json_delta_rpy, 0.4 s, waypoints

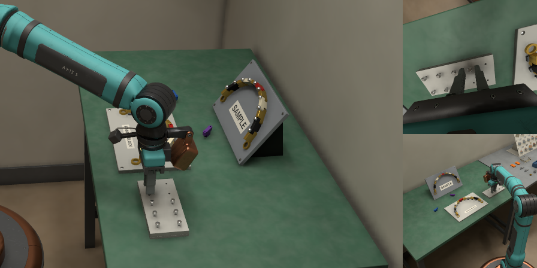R 622 -147 46, 0 0 -100, -28 96 0, 23. Camera 738 -1436 1027, 0 84 -54, 99 6 9

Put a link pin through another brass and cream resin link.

{"arm": {"position": {"x": 0.8, "y": 0.6, "z": -8.5}, "rotation": {"roll": 0.0, "pitch": 0.0, "yaw": 0.4}}}
